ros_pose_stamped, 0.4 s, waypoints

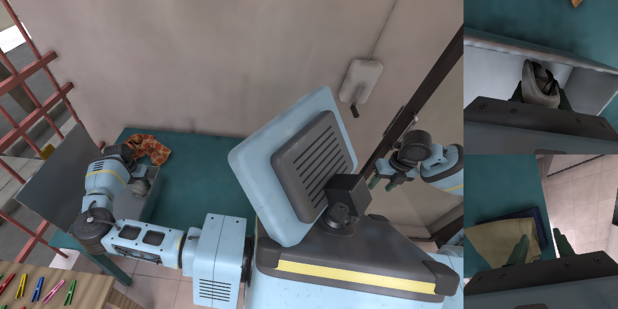R 428 -264 903, 0 0 -100, 2 -100 0, 49. L 399 647 744, 2 -19 -98, 5 -98 19, 41. Base. Camera -107 202 1569, 67 8 -74, 14 -99 2
right_pose: {position: {x: 0.4282, y: -0.2636, z: 0.9031}, orientation: {x: -1.000, y: -0.008, z: -0.002, w: 0.002}}
right_gripper: {position: 0.0492}
left_pose: {position: {x: 0.3988, y: 0.6465, z: 0.7439}, orientation: {x: 0.995, y: 0.028, z: 0.006, w: 0.094}}
left_gripper: {position: 0.0407}
base: {forward: 0.0000, left: 0.0000, turn_left: 0.000}

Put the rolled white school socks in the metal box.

right_pose: {position: {x: 0.4285, y: -0.2636, z: 0.9030}, orientation: {x: -1.000, y: -0.008, z: -0.002, w: 0.002}}
left_pose: {position: {x: 0.3984, y: 0.6652, z: 0.7456}, orientation: {x: 0.996, y: 0.026, z: 0.003, w: 0.086}}
left_gripper: {position: 0.0707}
base: {forward: -0.0002, left: 0.0002, turn_left: 0.000}
